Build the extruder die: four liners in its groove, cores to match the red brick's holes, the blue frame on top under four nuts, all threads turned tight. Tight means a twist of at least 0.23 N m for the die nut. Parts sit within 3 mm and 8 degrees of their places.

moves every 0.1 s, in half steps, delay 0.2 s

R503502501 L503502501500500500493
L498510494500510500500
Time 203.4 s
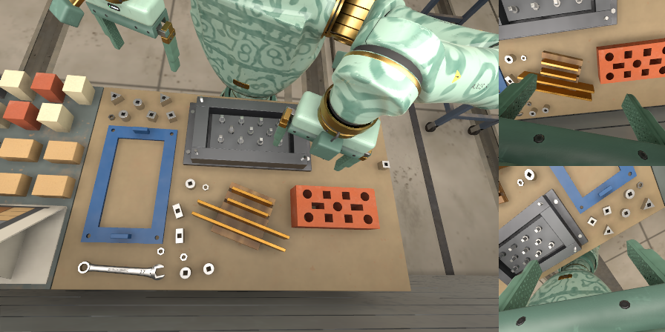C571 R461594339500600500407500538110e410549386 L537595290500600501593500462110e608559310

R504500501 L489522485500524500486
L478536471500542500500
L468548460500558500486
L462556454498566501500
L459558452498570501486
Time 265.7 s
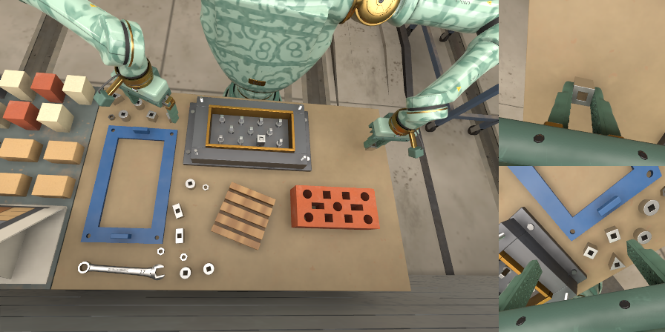C571 R453638337500600500410500544110e399577383 L613654324500600499400500503023e667588376

L403484500
L396496503
L393502508
L396502515499502503500
L398502523
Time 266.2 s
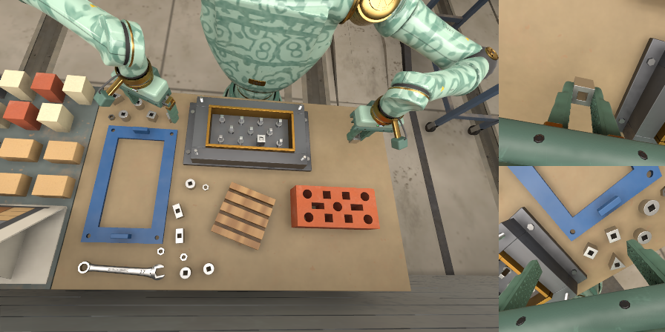C571 R453638336500600500410500544110e400577383 L588646325500600500400500503023e653610350

L400502529
L399502533
L400502535
L400502535
L400502535e366494439
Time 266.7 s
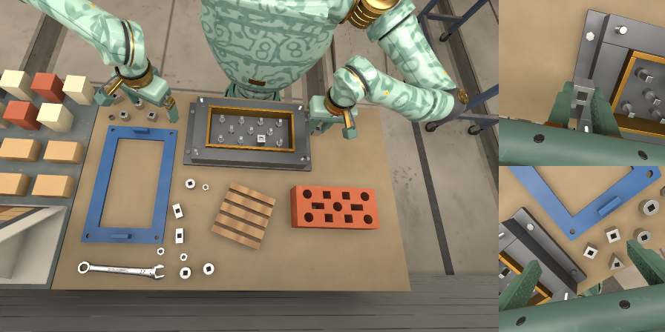C571 R453638336500600500410500544110e400577383 L559646331500600500400500504023e629611327

L401502537e364496452
L404500536e369496467
L420500531
L440500524
L469502514
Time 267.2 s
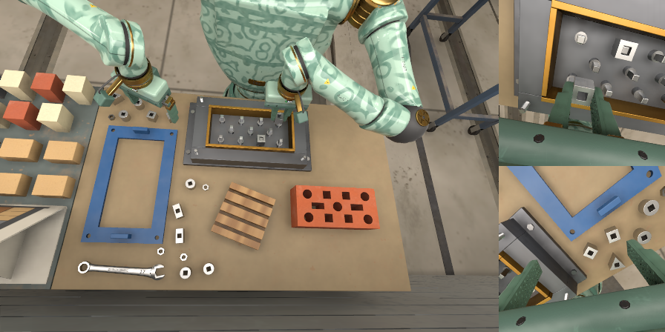C571 R453638336500600500410500544110e400577383 L533646340500600499400500504023e599609316

L491502505
hold
L503502501
hold
hold
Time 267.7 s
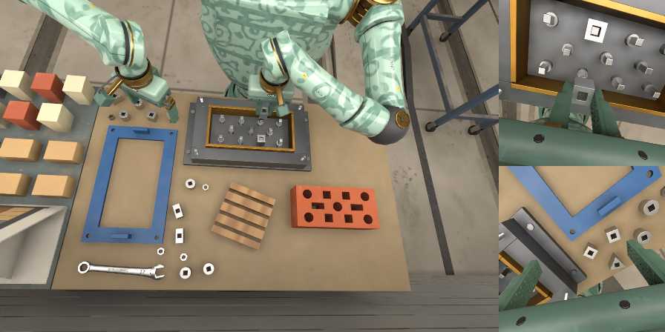C571 R453638336500600500410500544110e399577383 L527646342499600500400499504023e594609316

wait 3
L503500501
hold
L504500501
hold
L503500501
hold
L503508501
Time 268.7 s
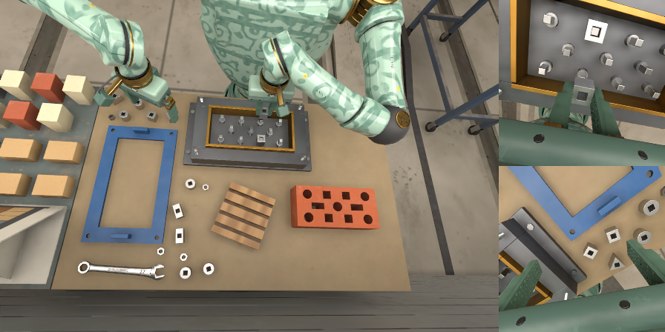C571 R453638336500600500410500544110e399577383 L526646342499600500400499503023e594609316

L501518502
L501522502
L503518501
L503514501
L503512503
L503512501
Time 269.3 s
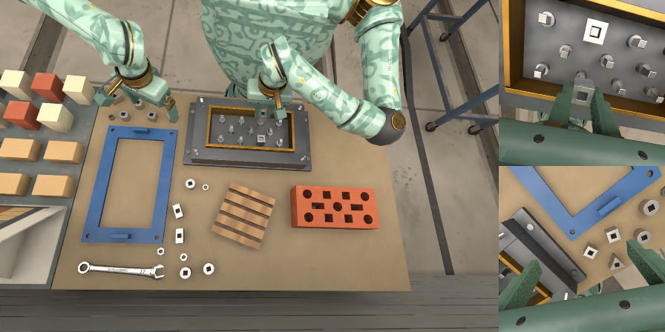C571 R453638336500600500410500544110e399577383 L526650342499600500400499503023e594612317

L503516501
L503520501
L503522501500500500500e484524508
L503520501
L503518501
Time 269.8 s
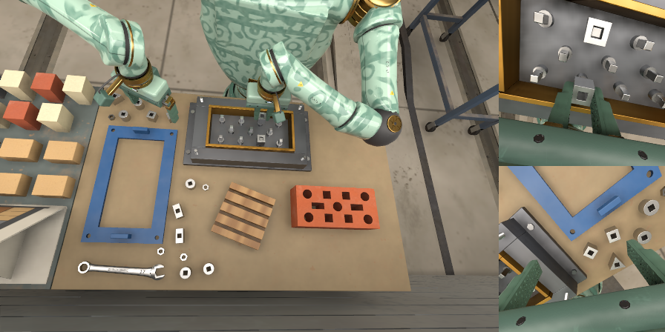C571 R453638336500600500410500544110e399577383 L526654342500600500400500504023e595617318

L503512501
hold
hold
L503502501
hold
hold
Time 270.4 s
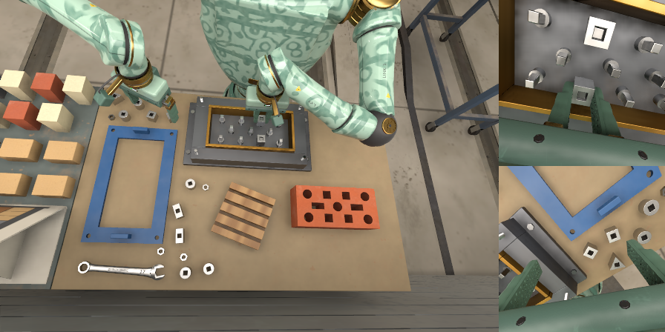C571 R453638337500600500410500544110e399577383 L526656342500600500400500504023e595619319

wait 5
L503500501500500500510
L503502501500500500508
R503500501500500500494
R506506487500506500500 L503488503
R513512462500514500488 L503464503
R519520435500522500500 L520452496
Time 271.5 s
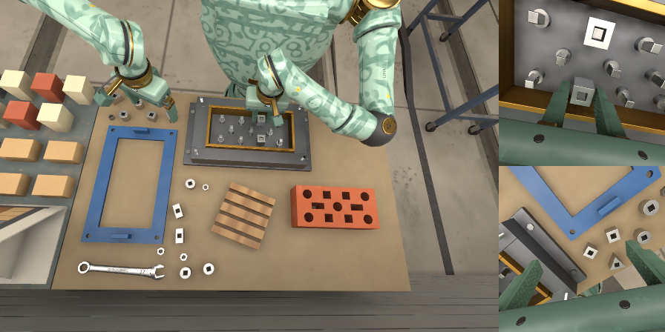C571 R453639335500600500411500545104e400577382 L526655342500600500400500504031e595618318

R523526417500528500491 L548454484
R527528409498532501500 L572470476e559476502
R528528407498532501491 L588488473e578496514
R526528405498532501500 L596500471e588506524
R524528406498534501491 L598504470e588506532
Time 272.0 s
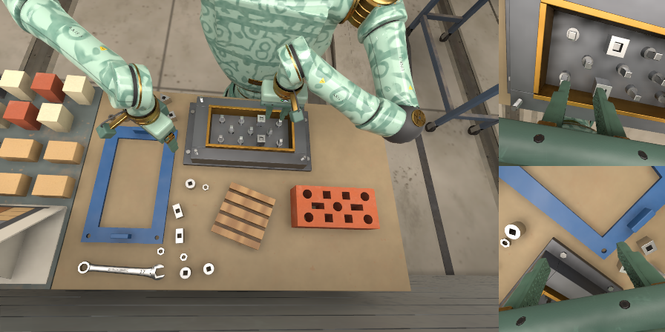C571 R458645313500600501425500566077e410579364 L539645338499600500400499504031e609609318

R524530406498534501500 L597504468e585504540
R526528405498534501491 L598504470e580502545
R526528407498532501500 L598504470e575502549
R524528408496532501495 L596506471
R522526419496528501500 L582504473
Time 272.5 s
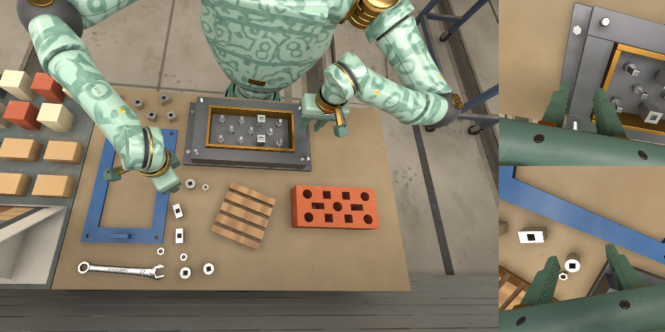C571 R464653288500600502449499586059e427585347 L565645329499600500400499504031e637611333

R517520437497522499500 L565504481
R510512461497514499500 L542504488
R505504484 L520504496
hold
hold
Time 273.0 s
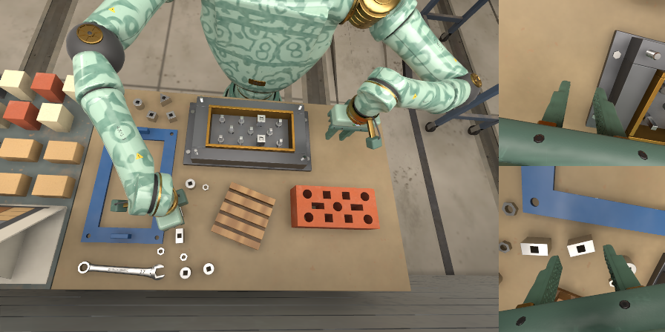C571 R468657273500600501464499593054e442590339 L579646324500600500400500504031e649610344

hold
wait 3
R502500506
hold
hold
R501504502
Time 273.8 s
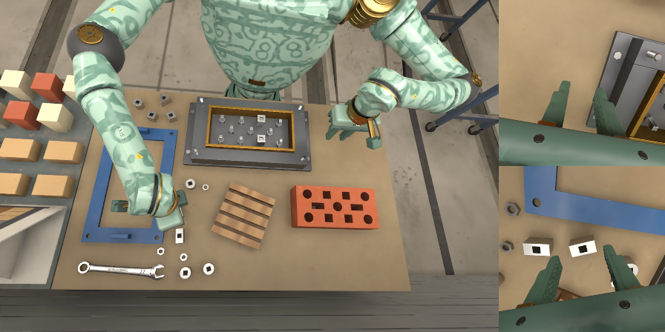C571 R468657273500600500464500593054e441590339 L579646324500600500400500504031e649610344

R501522504
R502540506500496500500
R501546504
R503542501
R503526503
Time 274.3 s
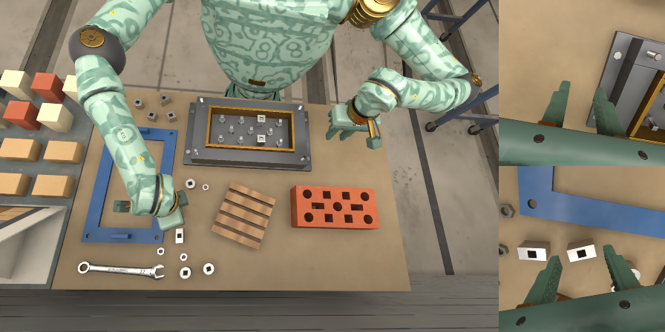C571 R467663273500600500463500593054e441594339 L579646324500600500400500504031e649610344

L505504503
hold
R503500503499500503478
R503500501
R503500501500500500500
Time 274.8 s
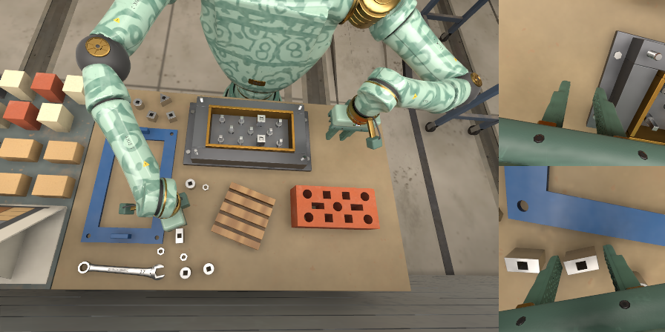C571 R467668273500600500463500593054e442595339 L579646324500600500400500504031e649610344

R501500504500500500492
hold
hold
hold
R503468503500492500500
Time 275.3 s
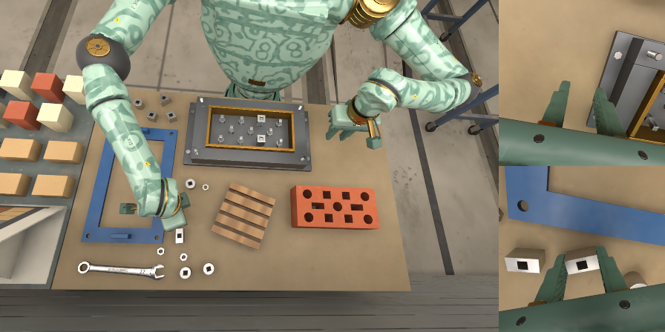C571 R467668273500600500463500593037e442595339 L579646324500600500400500504031e649610344

R507436508499480498500
R520412529499460498500
R533406556502446499500
R550428582503442501500
R563462601501444502500
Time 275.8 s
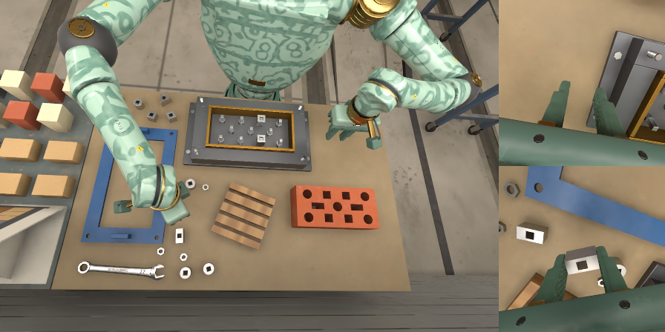C571 R471651279500600499439501579037e436584342 L579646324500600500400500504031e649610344

R568488612502446499500
R570498616502450499500
R570500618502452499500
R572500617502452499500
R571500614503452501500
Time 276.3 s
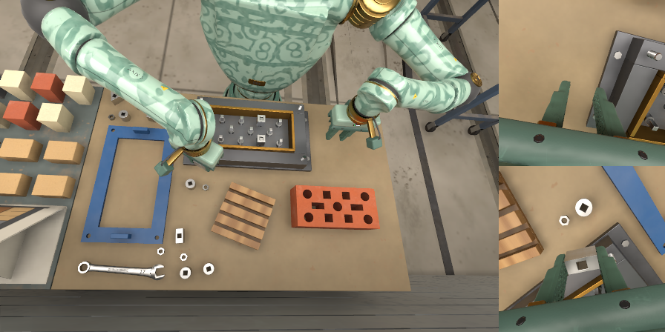C571 R488646308500600499409501541037e429578347 L579646324500600500400500504031e649610344

R567502607503454501500
R556502587502462499500
R540502565502474499500
R524502536502486499500
hold
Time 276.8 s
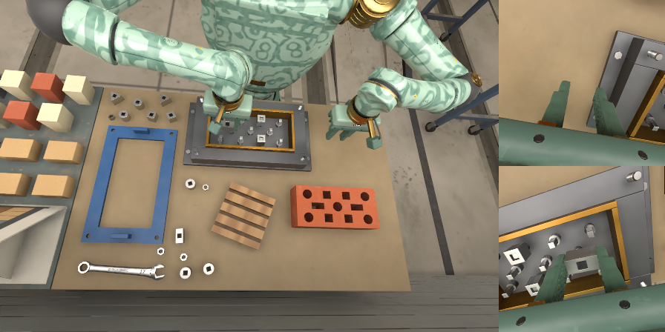C571 R502646333500600500400500505037e435576344 L579646324500600500400500504031e649610344

hold
R503500501
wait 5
R504502501
hold
hold
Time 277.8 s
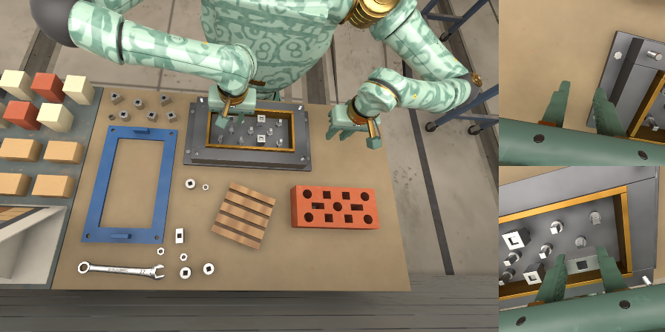C571 R503646334500600500400500503037e436576344 L579646324500600500400500504031e649610344

hold
R503512503
R505522503
R505522503498498501500
R503516501
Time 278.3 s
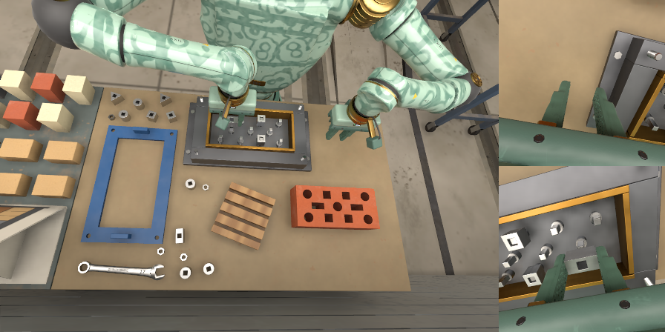C571 R504648334500600500400500503037e436577343 L579646324500600500400500504031e649610344

R501512502500500500500
R503510501
R503512501
R503518501
R503520501
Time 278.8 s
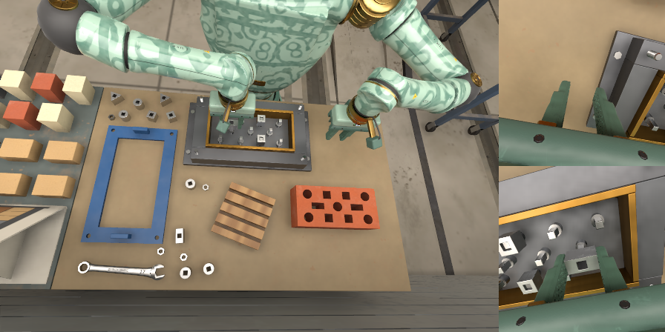C571 R504652334500600500400500503037e436580343 L579646324500600500400500504031e649610344

R503520501
R503518501e481520506
R503516501
hold
hold
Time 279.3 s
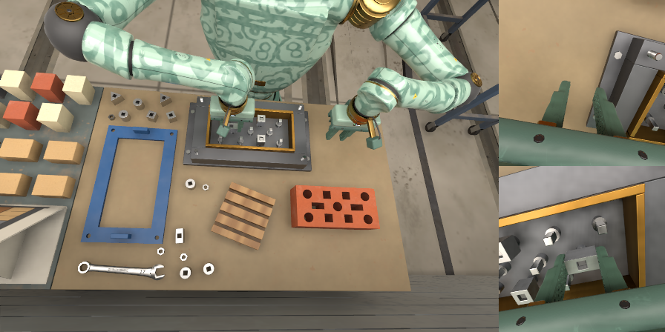C571 R504657334500600500400500503037e436583342 L579646324500600500400500504031e649610344

hold
R503500501
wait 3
R503502501500500500510
R503502501500500500508
hold
hold
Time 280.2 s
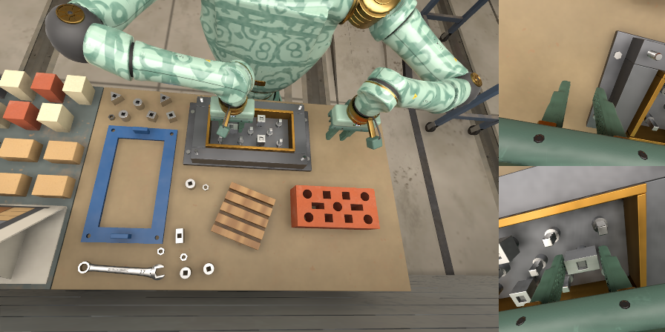C571 R504657334500600500400500503045e436584342 L579646324500600500400500504031e649610344

R503490501
R503464503500504500500
R492450490500514500500
R471456457500538500500
R450472426501556502500
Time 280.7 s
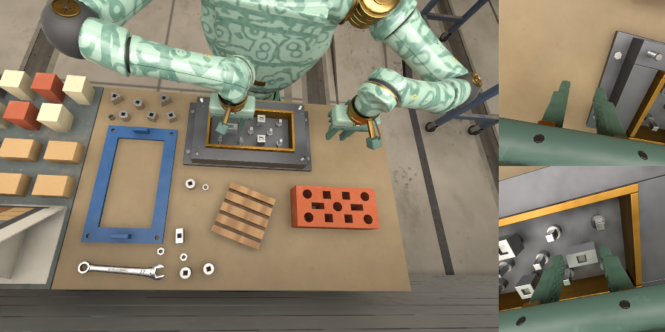C571 R503650333501600500400501507045e435580343 L579646324500600500400500504031e649610344

R438488407500562500500
R432502400500562500500
R429508399500562500500
R432512400498562501500
R436522407499562503500
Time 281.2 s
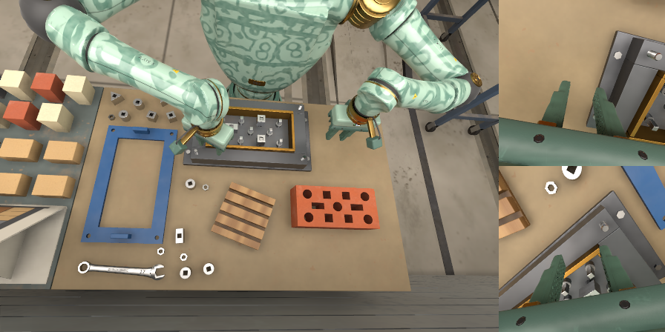C571 R486647309501600501419500559045e428580348 L579646324500600500400500504031e649610344

R448536426499558503500
R472550459498548501500
R491550484498532501500
R501528496498514501500
R503508501498504501500
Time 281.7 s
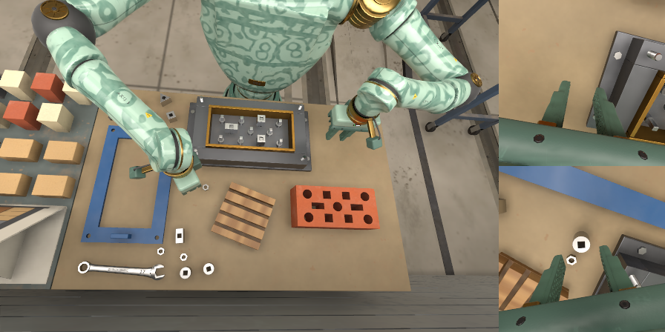C571 R474656292501600501455500589045e429587346 L579646324500600500400500504031e649610344

R503502503
hold
hold
R505506503501508502500
R506512504501516502500
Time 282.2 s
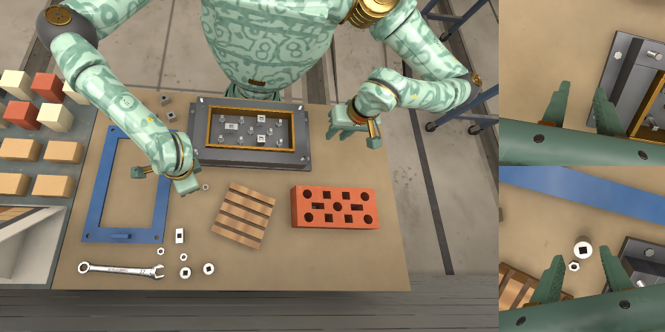C571 R474657292500600500457500590045e429588346 L579646324500600500400500504031e649610344

R504522505500514500500
R501530504500510500500
R501538502
R503540501
R503526501498500501500
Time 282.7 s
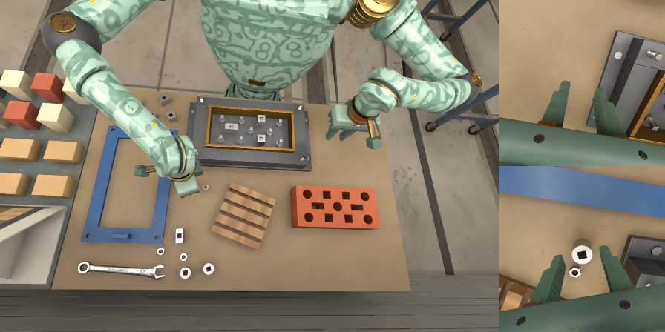C571 R475664293500600501466499594045e429591345 L579646324500600500400500504031e649610344

hold
hold
R503500503500500500477
hold
R503500501
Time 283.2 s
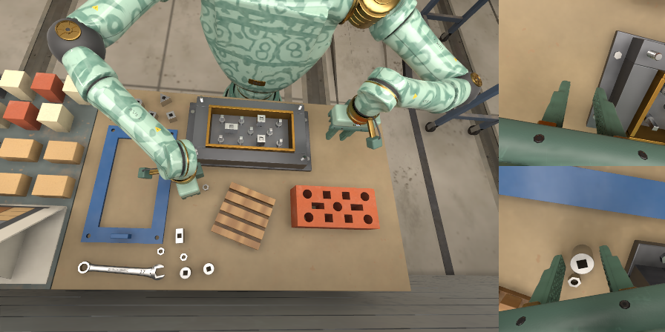C571 R475667293500600500466500594043e430593345 L579646324500600500400500504031e649610344

hold
hold
R503500501500500500492
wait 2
R504470505500504500500
R509438508500508500500
R521418520500512500500
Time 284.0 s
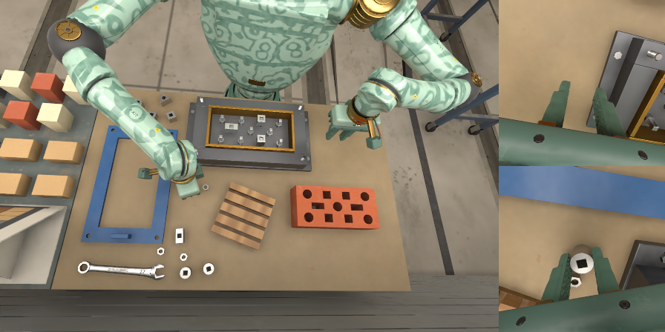C571 R475665293500600500467500595027e429592345 L579646324500600500400500504031e649610344

R537414536500516500500
R557432553500518500500
R572458567500518500500
R581482574501516502500
R584496576502516499500e515514489
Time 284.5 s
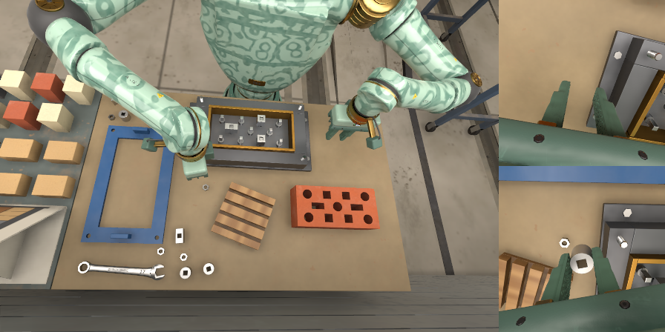C571 R486646304500600499482501598027e429582346 L579646324500600500400500504031e649610344

R584502578502516499500e522522484
R582502578502514499500
R582502578500514500500
R582502576500514500500
R569502564502512499500
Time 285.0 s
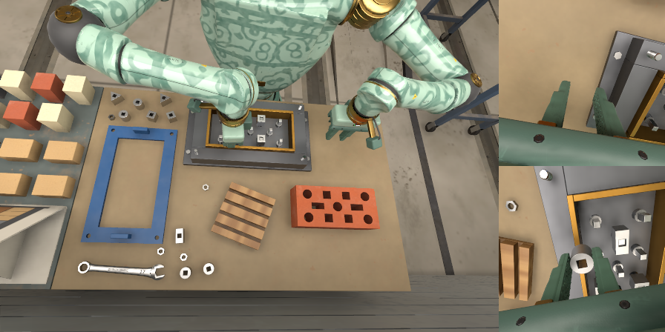C571 R508646324500600499496501600027e440585340 L579646324500600500400500504031e649610344

R552502548502508499500
R530502526
R511500509
hold
hold
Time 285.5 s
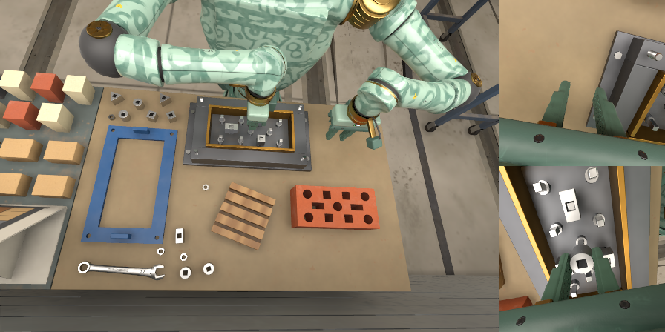C571 R519646334500600500502500600027e449586337 L579646324500600500400500504031e649610344

hold
R503512501
R502522499
R502520499
R503514501
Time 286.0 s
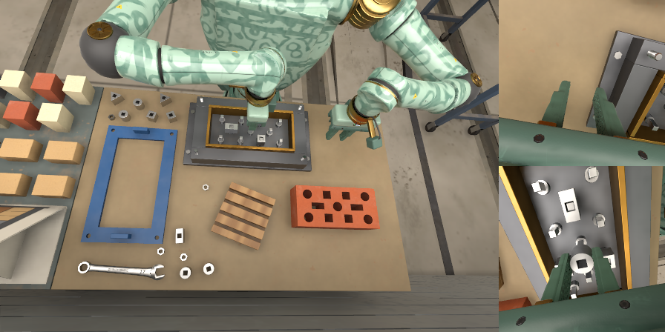C571 R518648334500600500502500600027e449588337 L579646324500600500400500504031e649610344

R503512501
R503512501
R503514501
R503518501
R503520501
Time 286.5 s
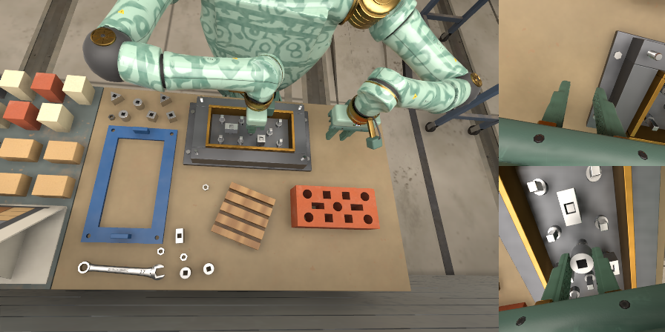C571 R518651334500600500502500600027e449590337 L579646324500600500400500504031e649610344

R503520501
R503518501498502501500
R503516501
R503508501500500500500
hold
